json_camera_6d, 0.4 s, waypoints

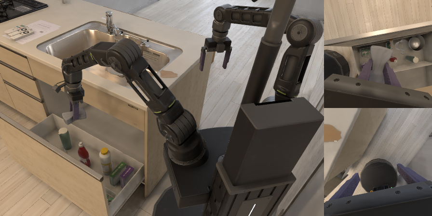R 250 -201 1250, -4 76 65, 97 -12 20, 110. L -417 28 1216, -17 79 59, -56 -57 60, 32. Camera 1641, 4 -76 -65
{"right": {"position": [0.250, -0.201, 1.250], "rotation": [-0.226, -0.643, 0.732, 0.973, -0.116, 0.199], "gripper": 0.110}, "left": {"position": [-0.417, 0.028, 1.216], "rotation": [-0.811, 0.225, -0.541, -0.560, -0.568, 0.603], "gripper": 0.032}}

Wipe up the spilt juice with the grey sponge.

{"right": {"position": [0.250, -0.201, 1.250], "rotation": [-0.226, -0.644, 0.731, 0.973, -0.115, 0.200], "gripper": 0.110}, "left": {"position": [-0.364, -0.044, 1.174], "rotation": [-0.896, 0.129, -0.425, -0.410, -0.611, 0.678], "gripper": 0.029}}
